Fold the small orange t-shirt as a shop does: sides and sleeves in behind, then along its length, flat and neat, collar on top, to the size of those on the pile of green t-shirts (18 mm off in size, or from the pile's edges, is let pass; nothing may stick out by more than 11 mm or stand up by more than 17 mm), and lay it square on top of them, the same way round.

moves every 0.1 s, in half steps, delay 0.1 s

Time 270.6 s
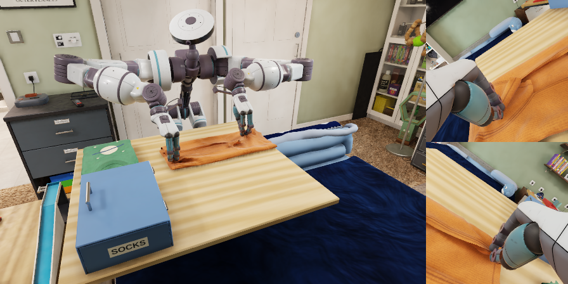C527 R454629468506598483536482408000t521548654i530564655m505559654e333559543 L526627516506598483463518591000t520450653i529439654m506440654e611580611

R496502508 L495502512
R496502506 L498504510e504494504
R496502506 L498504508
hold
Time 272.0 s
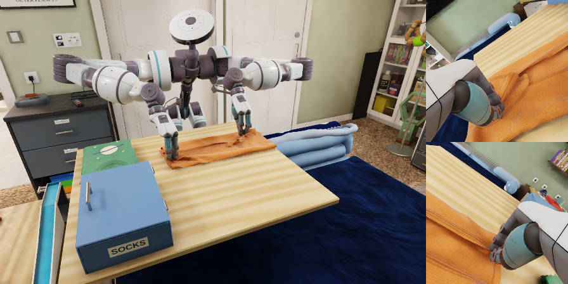C527 R452630471506599487537486408000t521548654i530564655m505559654e332559544 L524628520505599487463514592000t519449653i529439654m506441653e611580611

R498502506508500504500 L498502506510502502500t502500500i501497500m499494501
R498502506508500504500 L498502504508500502500t501501500i501496501
R498500504506500502500 L500502504506500502500t501500499i501497500m499495501
L500500502504500502500t501498499i500501500m500499501
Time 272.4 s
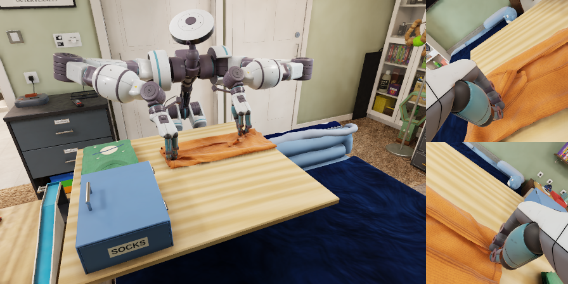C527 R451630473503600493537492407000t521548654i530564655m505559654e333557544 L524628521503600493463508593000t520450653i530435655m505436654e611579611

R500500502 Lt502492497i500506498m500505499
Lt503482494i499514495m501510497
Lt504473488i499520491m501512495
Lt504473489
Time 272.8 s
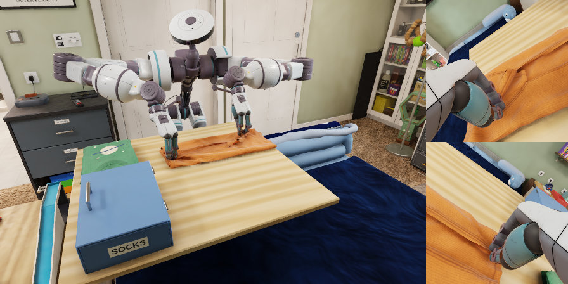C527 R451630473503600494537493407000t521548654i530564655m505559654e333557544 L524628521502600494463507593000t520448652i530437655m505440654e611579611

Lt503488496i502509497m501501499
Lt504492497i505504498m501498499
R500500500502500500500t503527489i499484493m501494496 Lt503496498i505502499m500496500
R498500502t502510495i500499498m500507499 L498500502502500500500t501508500i502491501m499487502
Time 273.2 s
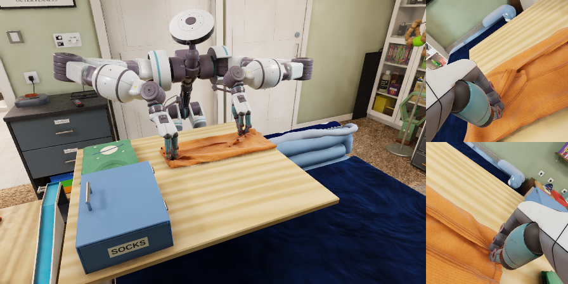C527 R451630473503600494537493407000t521548654i530564655m505559654e333557544 L524628521502600494463507593000t519447652i530436655m505438654e611579611

R498500504504500502500t501488500i501516501m500519501 L498500504t501522501i501482502m499482502
R498500504504500502500t500479500i501520500m500525502 L498500506504500502500t501526501i501480501m500482500
R498498504504500502500t500475501i500519500m501518500 L498498506506500502500i500482500m501486499
R498498504506500502500t500487500i500512499m500512499 L498498504506500502500t500509500i499490499m501490499
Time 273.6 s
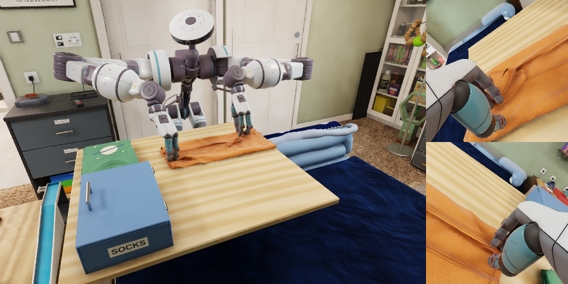C527 R451630474502600496537496407025t521535653i530581655m505581655e333557544 L523628523502600496463504593031t521469653i532417656m505419655e611579611

R498498506506500502500t500496500i500505500 L498498504504500502500t500502500i499496499
R498500506504500502500e502502498 L500500506504500502500
R498498504504500502500t500501500e500506498 L500500506504500502500
R498498504506500502500e502500498 L498498506506500502500
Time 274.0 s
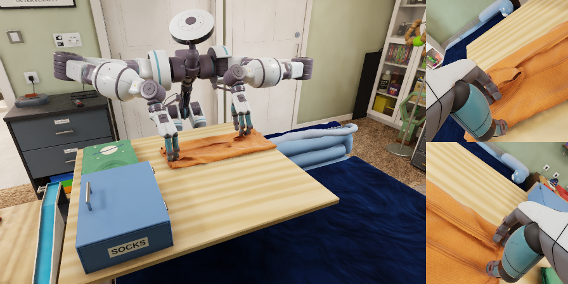C527 R450630476500600500537500407041t521527653i530589655m505588654e333556544 L523628524500600499463501593042t521474653i531411655m505411654e611579611

R498500504506500502500 L498500504t501499501i499501500m501501500
R498500506504500502500 L498498504504500502500
R498500506504500502500 L498500506506500502500
R498498506506500502500 L498498506
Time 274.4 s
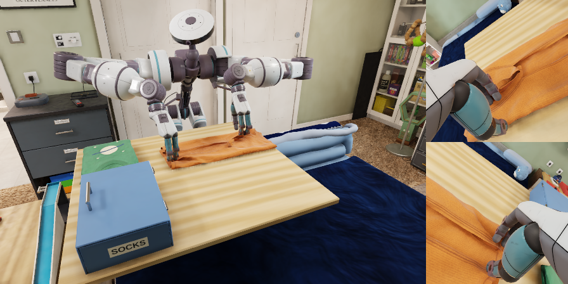C527 R450630477499600503537503407040t521528653i530589655m505588654e334556543 L522628525499600503463497593041t521473653i530412655m506412654e611578611

R498498504506500502500 L498500504504500500500
R498500504504500502500 L498500504504500502500
L500500504504500502500
hold
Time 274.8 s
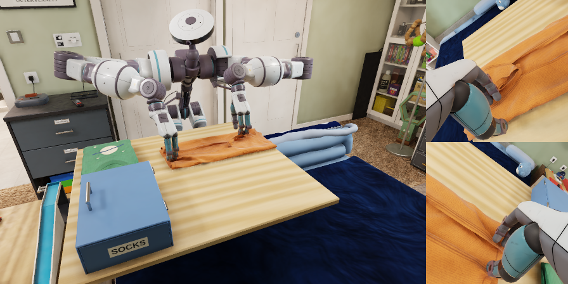C527 R449629478497600507537507407040t521528653i530588655m505588654e334555543 L522627526497600506463494593040t521473654i530412655m506412654e611578610

hold
hold
L500496498
L500490498502500500500
L498482498504500502500
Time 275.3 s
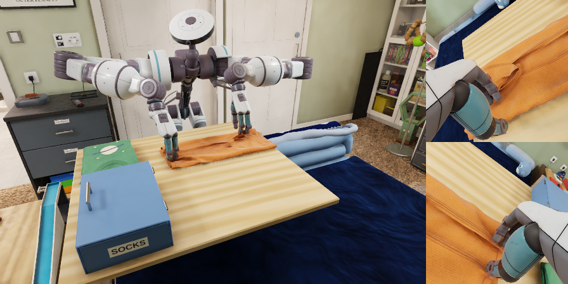C527 R449629478497600507537507407040t521528653i530588655m505588654e334555543 L522627526497600506463493593040t521473654i530412655m506412654e611578610

L498476498506500502500e494482494
L500476496508500502500e494478494
L500478494508498502500
L500484490508498502500
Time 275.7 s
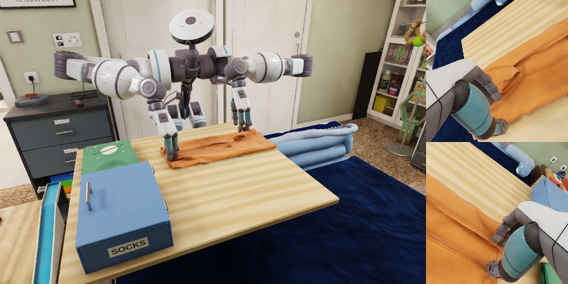C527 R449629478497600507537507407040t521528653i530588655m505588654e334555543 L522622526496599511463488592040t521473654i530412655m506412654e610575609

R500500500 L503490486508496502500
L503492480508496502500
L501492476506496502500
L501494470506496502500
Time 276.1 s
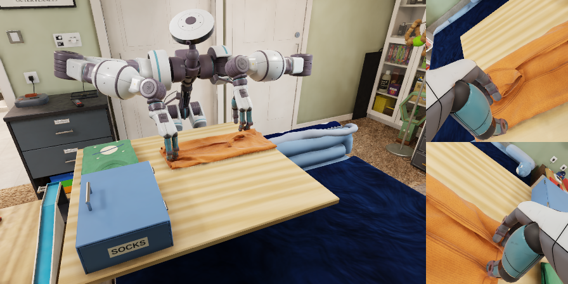C527 R449629478497600507537507407040t521528653i530588655m505588654e334555543 L522620523493598517461482590040t521473654i530412655m506412654e608573607

L501496468506494504500
L502496466506494504500
L501498468506496502500
L503502470504496502500
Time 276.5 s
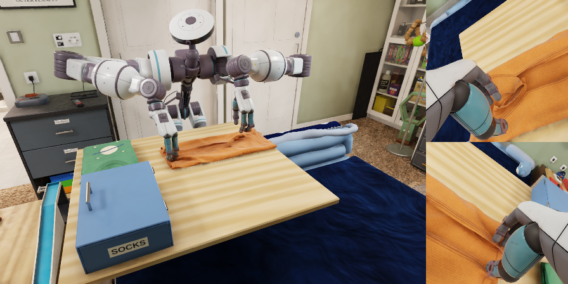C527 R449629478497600507537507407040t521528653i530588655m505588654e334555543 L522619516490597521458477588040t521473654i530412655m506412654e605573602

L503504470502494502500e487494483
L505508470502494500500
L505510470502494500500
L503516472502494502500
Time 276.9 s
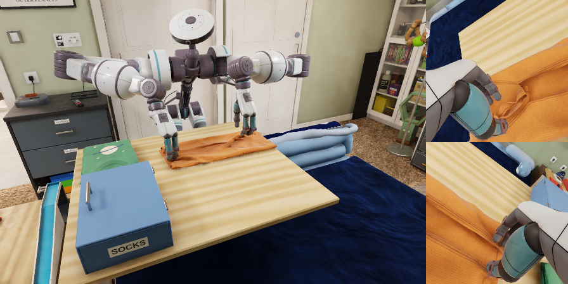C527 R449629478497600507537507407040t521528653i530588655m505588654e334555543 L523620510488597523455474586040t521473654i530412655m506412654e602573598

L501518478502494502500
L496522492502496500500
L490522504
L485516513
